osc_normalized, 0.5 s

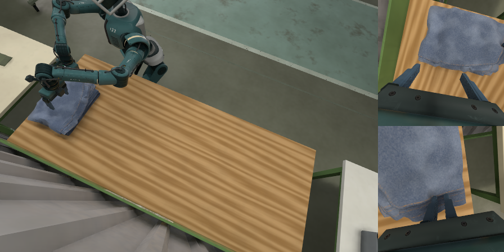R 474 119 103, 24 -4 -97, 58 -79 18, 16. L 548 378 244, 24 -6 -97, -75 -64 -14, 99. Base. Camera 273 1110 1112, -26 -29 -92, -86 51 8

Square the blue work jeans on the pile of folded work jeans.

[-0.096, 0.126, -0.014, 0.000, 0.000, 0.000, 0.70, 0.000, 0.000, 0.000, 0.000, 0.000, 0.000, -0.79, 0.000, 0.000, 0.000]
